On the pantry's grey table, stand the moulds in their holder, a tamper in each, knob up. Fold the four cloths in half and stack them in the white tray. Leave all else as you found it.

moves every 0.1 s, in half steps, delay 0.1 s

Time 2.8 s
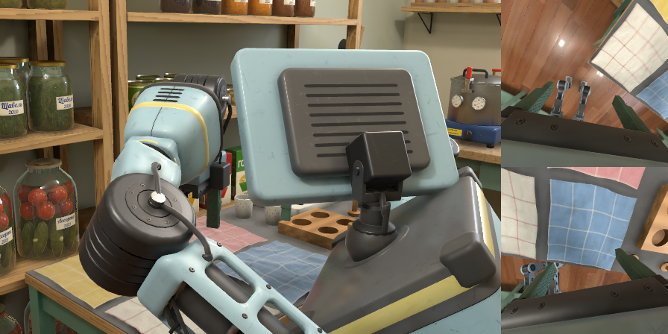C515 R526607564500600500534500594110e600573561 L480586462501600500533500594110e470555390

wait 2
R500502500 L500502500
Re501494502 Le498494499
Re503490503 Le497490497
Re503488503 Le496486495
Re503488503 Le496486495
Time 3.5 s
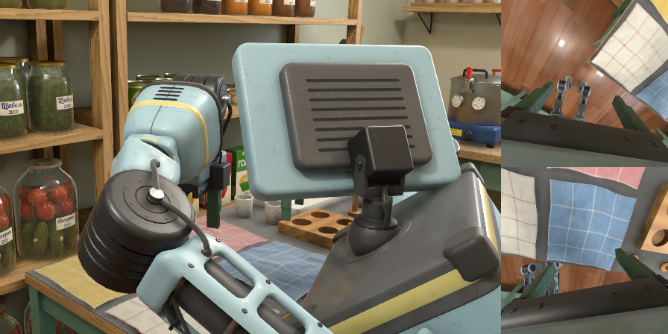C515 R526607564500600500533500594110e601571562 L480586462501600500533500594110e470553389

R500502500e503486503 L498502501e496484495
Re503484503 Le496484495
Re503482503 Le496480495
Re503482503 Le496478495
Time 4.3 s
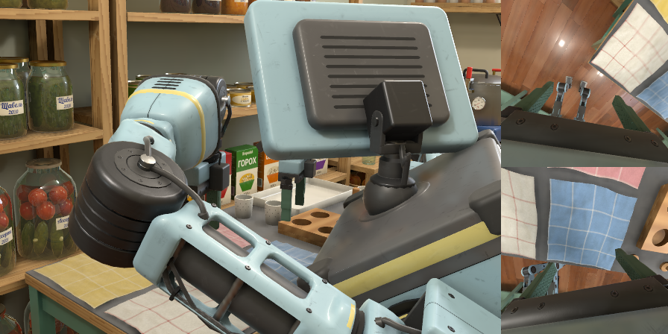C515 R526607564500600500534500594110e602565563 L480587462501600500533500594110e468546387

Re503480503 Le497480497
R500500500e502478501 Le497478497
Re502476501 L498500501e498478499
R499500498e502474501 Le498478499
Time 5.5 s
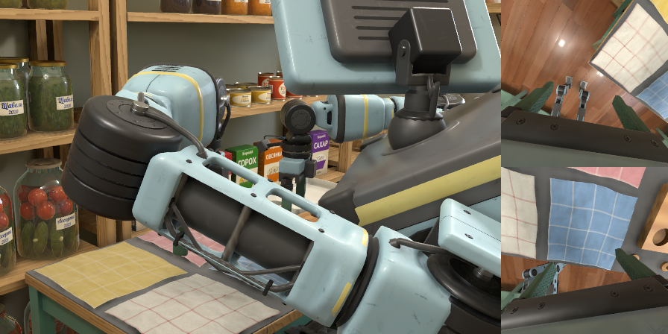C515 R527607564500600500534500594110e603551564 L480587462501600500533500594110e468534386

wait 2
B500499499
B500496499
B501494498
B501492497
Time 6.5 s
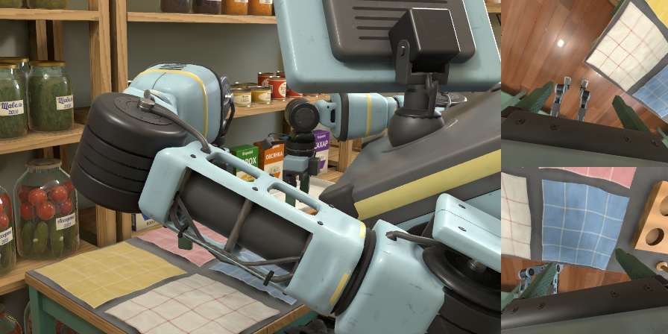C515 R530607570500600500535499594110e608551570 L482586469501600500534500594110e469534395

B502481493
B502479492
B502478491
B502476491
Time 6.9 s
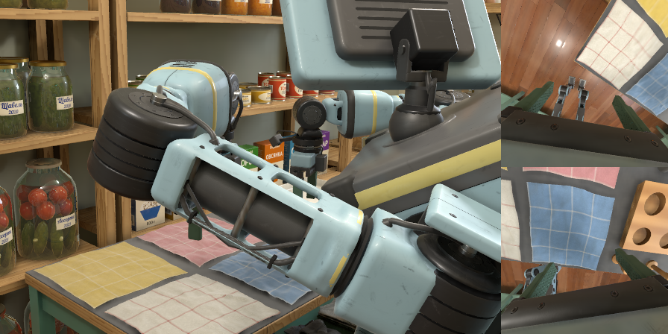C515 R536607580500600500537500593110e614551578 L486586480501600500537500593110e471534406

B502474490
B502472490
B502471489
B502469489
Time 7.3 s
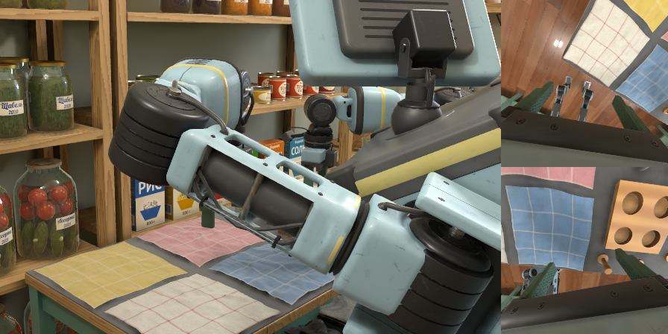C515 R544607593500600500540500592110e622551588 L491586494501600500539500592110e474534421

B503468488
B503467488
B503466487
B503464487
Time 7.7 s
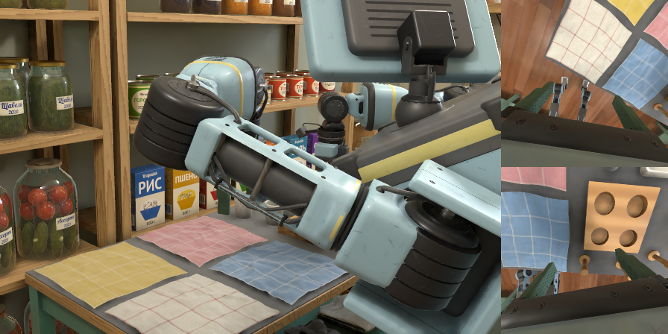C515 R554607608500600500543500590110e632551601 L497586512501600500543500590110e478534440

B502463486
B502463486
B503462486
B503461486
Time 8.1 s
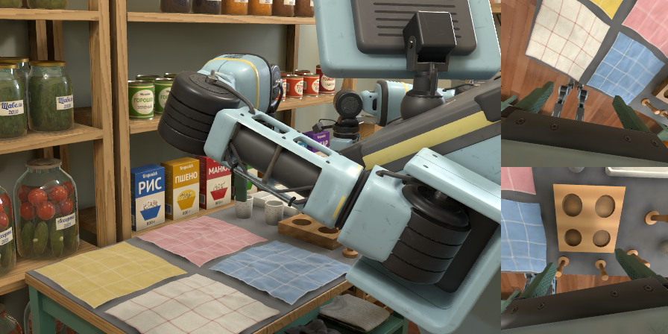C515 R567607625500600500547500588110e644551615 L506586531501600500547500588110e483534460

B503461486
B503461485
B503461485
B503460485
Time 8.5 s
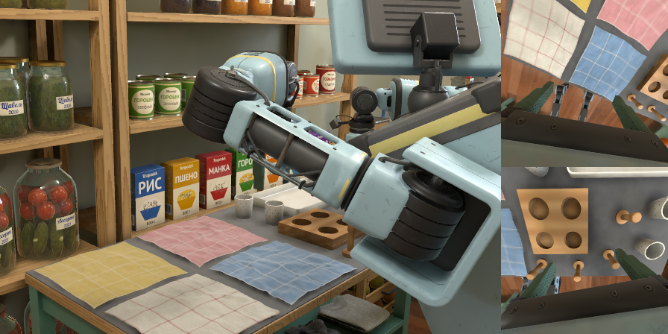C515 R581607642500600500551500586110e658551628 L516586551501600500551500586110e490534481

B503460486
B503461486
B503461486
B503461485
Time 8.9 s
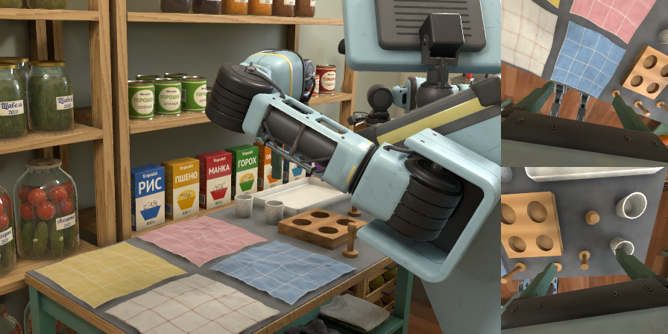C515 R595607659500600500555500584110e672551642 L526586571501600500554500584110e497534502

B503462486
B503463486
B503463486
B503464487
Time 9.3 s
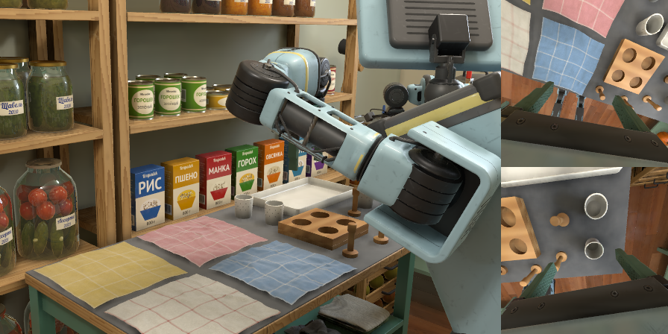C515 R610607674500600500559500581110e686551654 L538586589501600500558500581110e505534522

B503465487
B503466487
B502468488
B502469489
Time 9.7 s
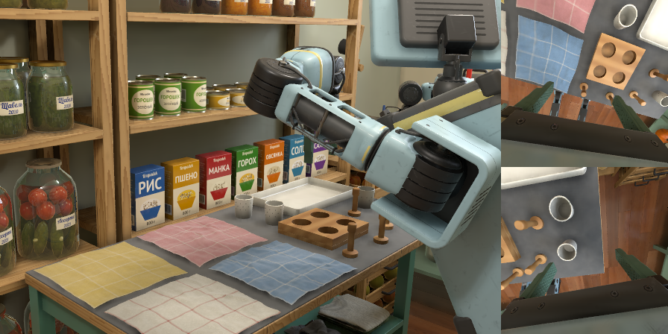C515 R625607688500600500562500579110e699551664 L548586606501600500561500579110e514534539

B502471489
B503472490
B503474490
B502475491
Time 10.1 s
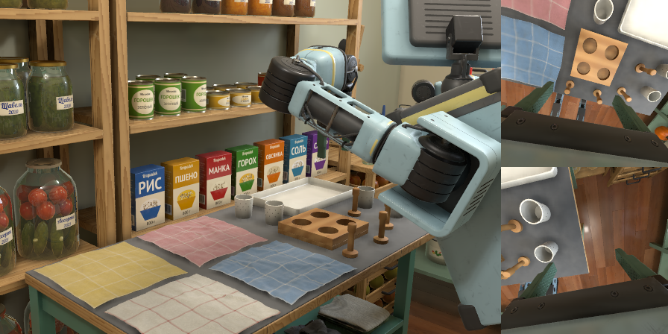C515 R637607699500600500564500577110e710551672 L558586619501600500564500577110e521534554

B501477492
B501479492
B502481493
B502483494
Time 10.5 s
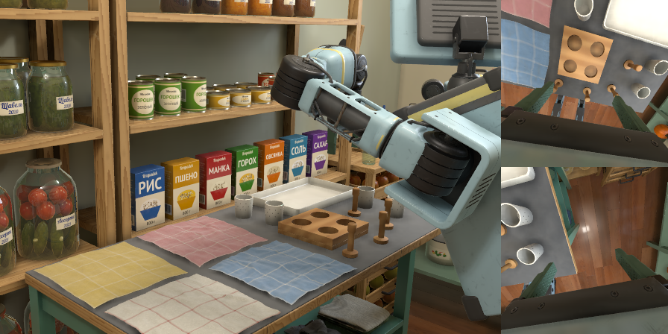C515 R647607706500600500566500575110e719551678 L566586629501600500566500575110e527534564

B501485494
B501487495
B501489496
B501492497
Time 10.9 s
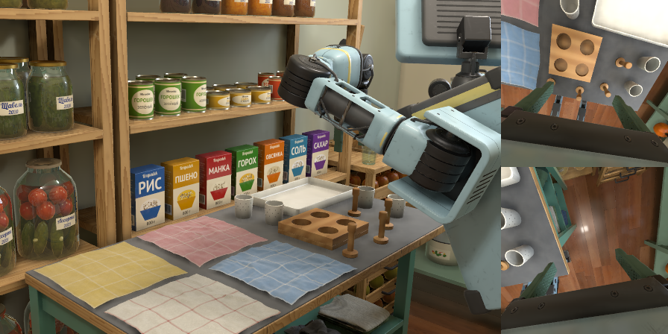C515 R653607712500600500567500574110e724551682 L571586636501600499567500574110e530534571

B501494498
B500496499
hold
hold
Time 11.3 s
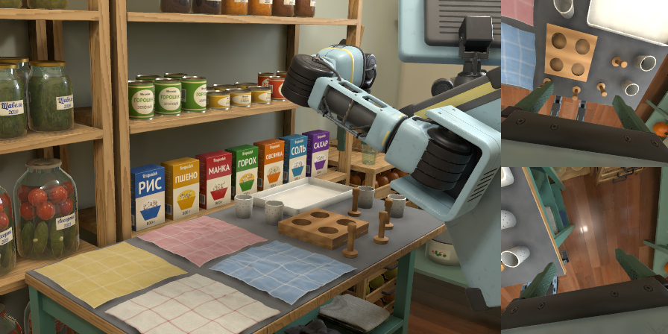C515 R655607714500600500568500573110e726551683 L573586638501600499567500574110e532534573

hold
hold
hold
hold
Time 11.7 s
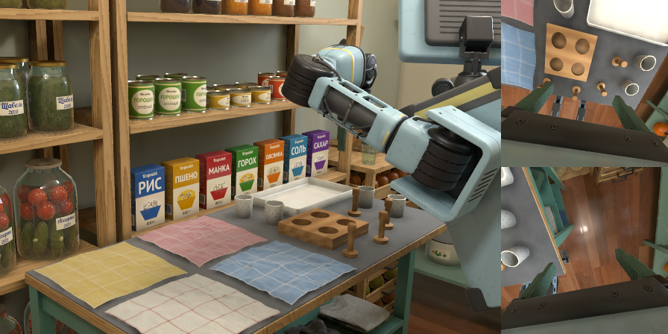C515 R655607713500600500568500573110e726551683 L573586638501600500567500574110e532534573

hold
R495502497 L490504503
R486504496500500500497 L481510506501500502497
R477506492 L464518511503500503500
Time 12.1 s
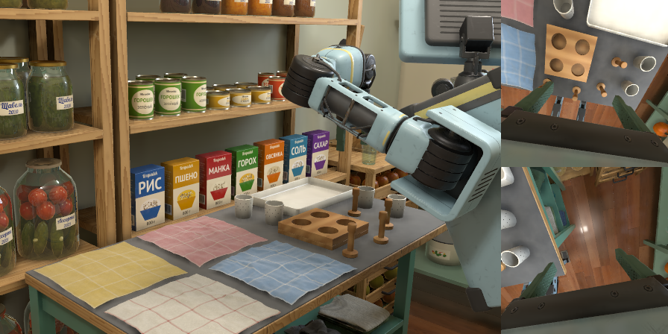C515 R654607713501600500568499573107e725549683 L571587639500600500567500574110e531535572

R465508488500500500497 L447526518505500503493
R449510482 L430534524506500505500
R437514478500500500496 L416538528504500507497
R432516475 L413542529504500507500
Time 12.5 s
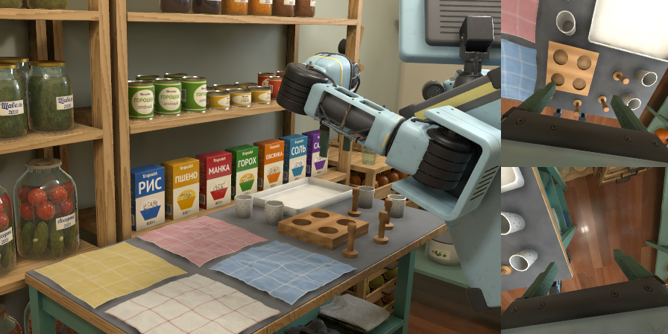C515 R643609709501600500568499573100e714537686 L556594644497600503567500574100e527540571

R430516476499500502496 L415542530506500506496
R427516474 L413542531509500508500e491520499
R425518475500500500496 L413540529507498508496
R425518475 L411540530506498506500
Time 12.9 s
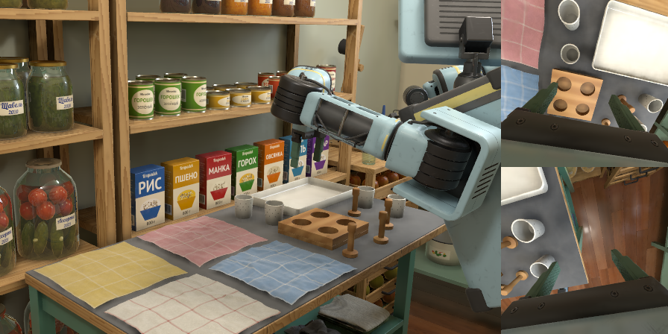C515 R627613704501600500568499574092e697530690 L537604650491599508567500574092e525546570

R425516475501498502496 L411542531506500506497
R428516476 L413542531507500508500
R428516476498500501497 L415540530507500508496
R430518476e432512510 L415540528506500506500
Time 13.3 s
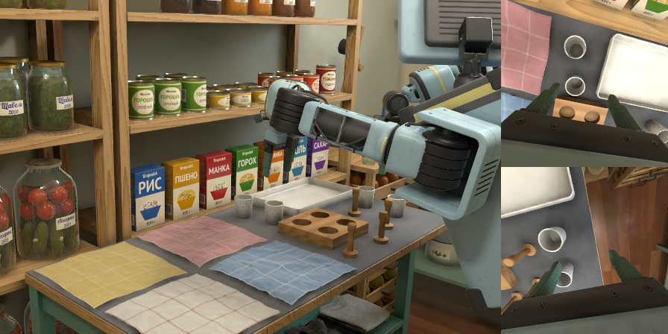C515 R611617698501600500567499574085e678527691 L517613657486598512567500574085e525553573

R434516476e446528515 L415540530508500506500
R447514483501500502500e460532512 L427534527506500506500
R460510487501500502497e471528509 L444530521504500505497
R472504492e481524508 L461518516506500505500
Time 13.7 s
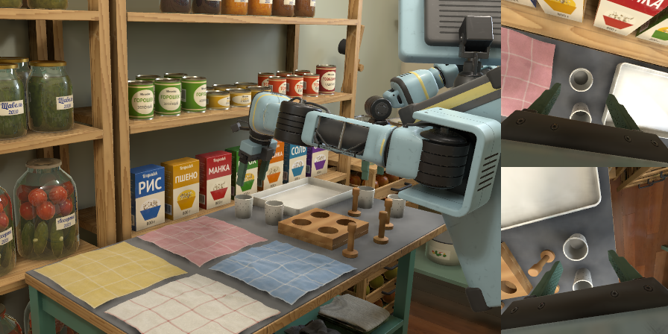C515 R598620693501600500567500574082e668533694 L501621662483597515567500574082e529561579

R484502495e491514505 L478510509
Re497508503 L489504505
hold
R501500502
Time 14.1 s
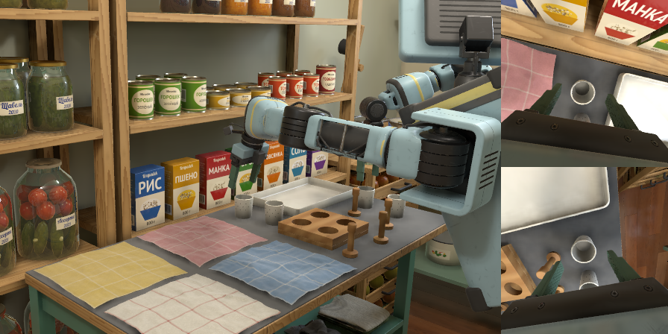C515 R596621693500600500567500574082e667535694 L498623663482597517567500574082e531562580

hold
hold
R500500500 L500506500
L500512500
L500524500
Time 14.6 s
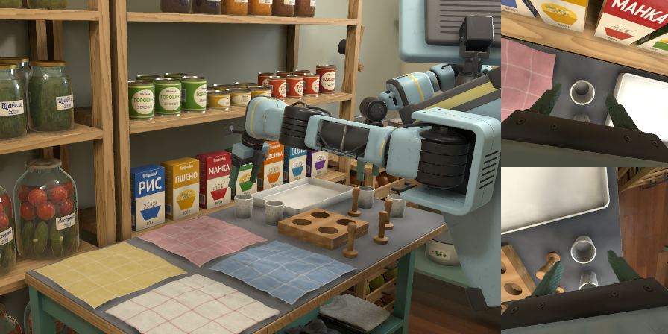C515 R596621693500600500567500574082e667535694 L498624663481597517567500574082e531563580

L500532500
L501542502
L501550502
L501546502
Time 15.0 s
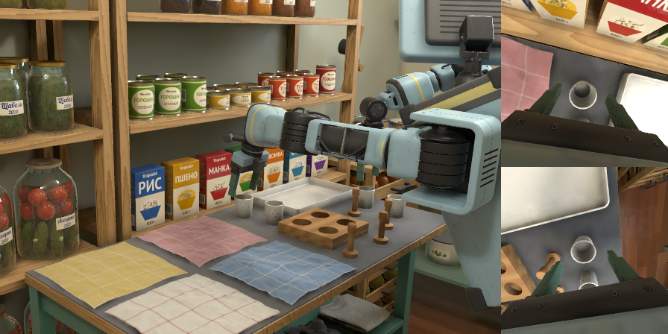C515 R596621693500600500567500574082e667535694 L498632663482597517567500574082e532568581

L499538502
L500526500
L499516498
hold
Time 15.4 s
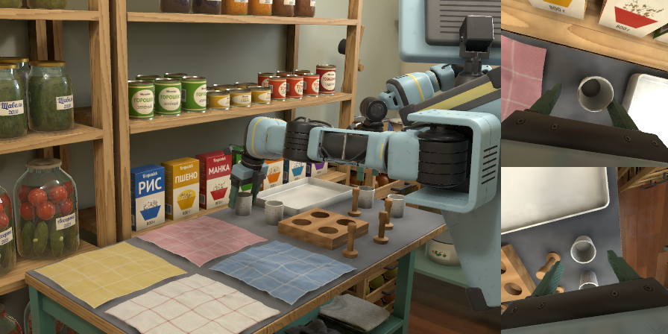C515 R596621693500600500567500574082e667535694 L498639664482597517567500574082e533571582

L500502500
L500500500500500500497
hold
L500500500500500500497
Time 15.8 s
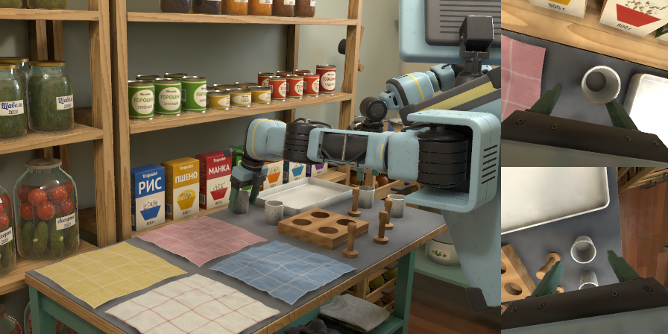C515 R596621693500600500567500574082e667535694 L498639664482597517567500574079e533572582

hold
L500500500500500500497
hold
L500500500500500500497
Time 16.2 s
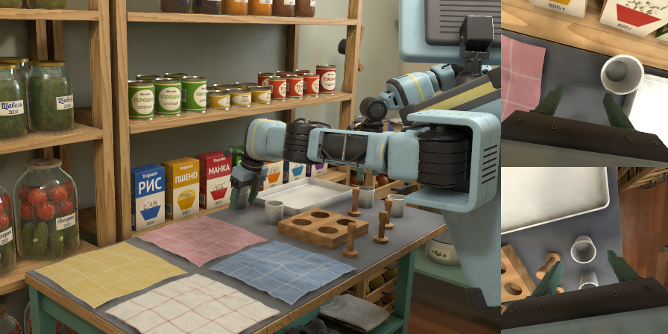C515 R596621693500600500567500574082e667535694 L498639664482597517567500574073e533572582

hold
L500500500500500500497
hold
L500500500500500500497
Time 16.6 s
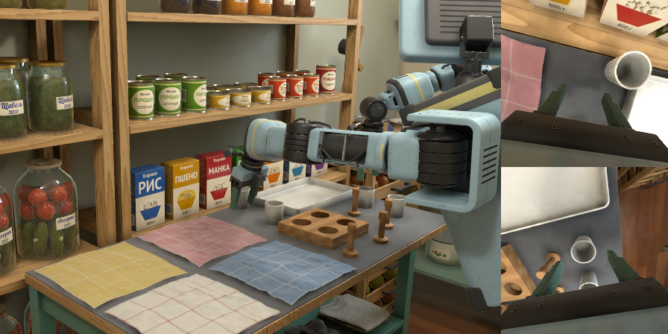C515 R596621693500600500567500574082e667535694 L498639664482597517567499574067e533572582

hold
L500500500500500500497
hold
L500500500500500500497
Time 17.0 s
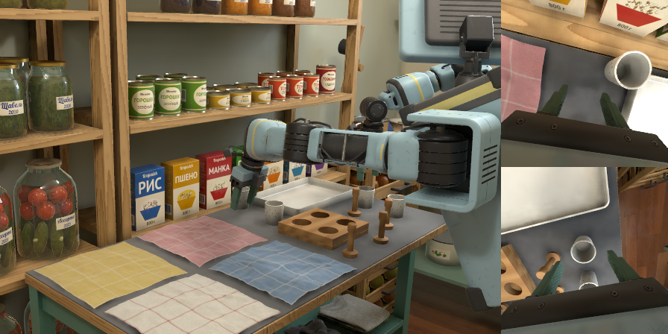C515 R596621693500600500567500574082e667535694 L498639664482597517567499574061e533572582

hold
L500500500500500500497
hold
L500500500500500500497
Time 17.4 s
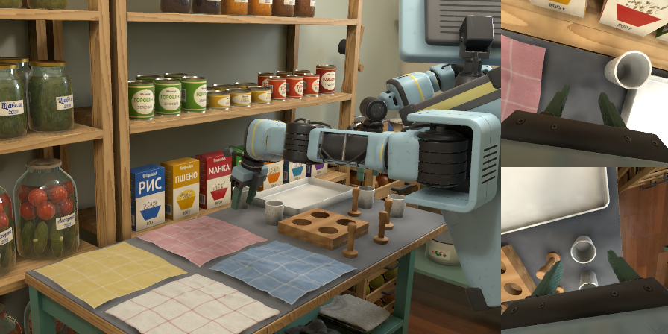C515 R596621693500600500567500574082e667535694 L498639664482597517567499574055e533572582

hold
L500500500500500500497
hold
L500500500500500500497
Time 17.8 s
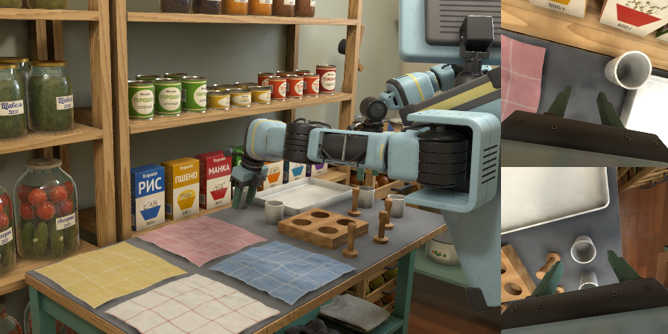C515 R596621693500600500567500574082e667535694 L498639664482597517567499574049e533572582

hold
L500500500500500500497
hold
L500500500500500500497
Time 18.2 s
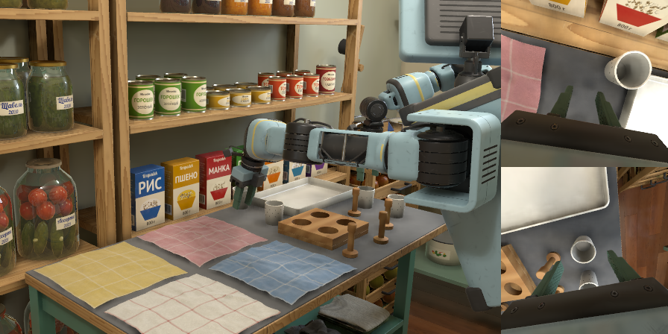C515 R596621693500600500567500574082e667535694 L498639664482597517567499574043e533572582

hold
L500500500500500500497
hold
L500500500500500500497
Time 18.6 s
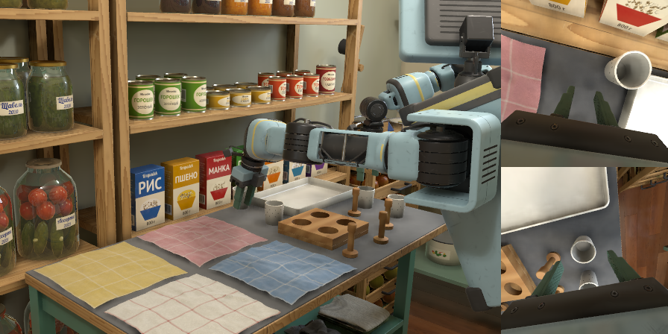C515 R596621693500600500567500574082e667535694 L498639664482597517567499574037e533572582

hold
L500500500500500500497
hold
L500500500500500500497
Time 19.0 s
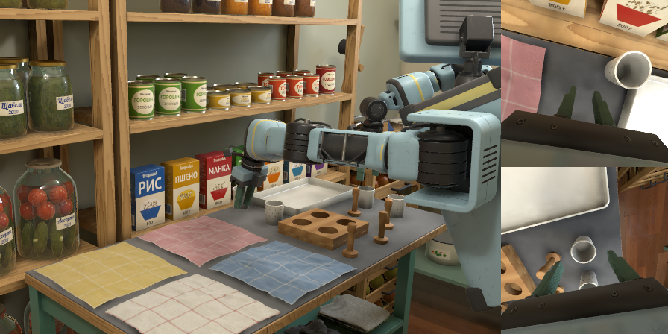C515 R596621693500600500567500574082e667535694 L498639664482597517567499574031e533572582

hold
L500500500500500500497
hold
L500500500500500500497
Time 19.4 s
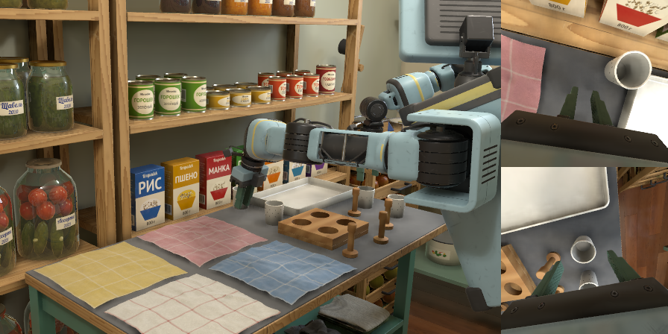C515 R596621693500600500567500574082e667535694 L498639664482597517567499574025e533572582

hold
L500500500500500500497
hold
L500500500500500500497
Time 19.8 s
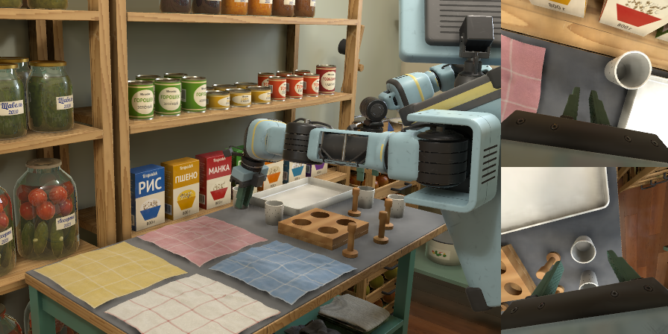C515 R596621693500600500567500574082e667535694 L498639664482597517567499574019e533572582

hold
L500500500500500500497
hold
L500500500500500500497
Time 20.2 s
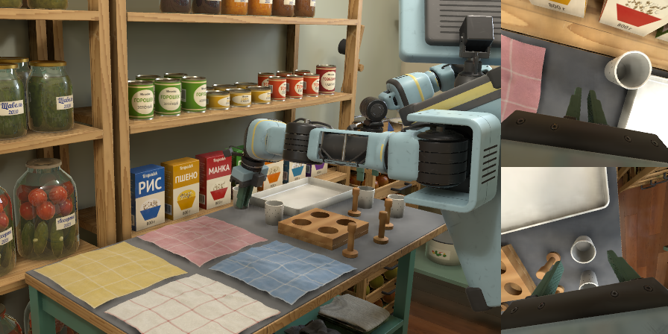C515 R596621693500600500567500574082e667535694 L498639664482597517567499574013e533572582

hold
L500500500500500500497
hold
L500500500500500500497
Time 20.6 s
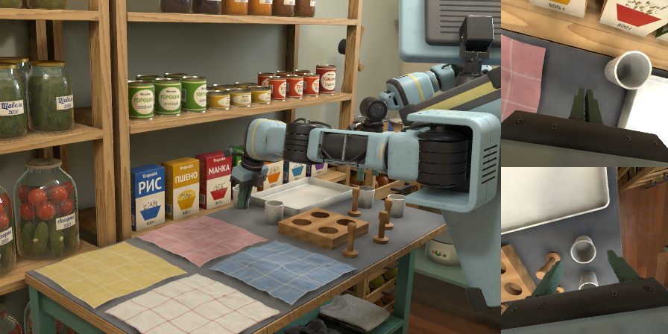C515 R596621693500600500567500574082e667535694 L498639664482597517567499574004e533572582

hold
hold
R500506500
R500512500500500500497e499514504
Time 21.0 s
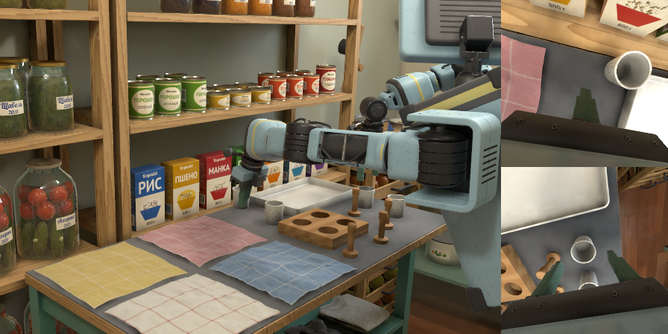C515 R596621693500600500567500574082e667536694 L498639664482597517567499574000e533572582

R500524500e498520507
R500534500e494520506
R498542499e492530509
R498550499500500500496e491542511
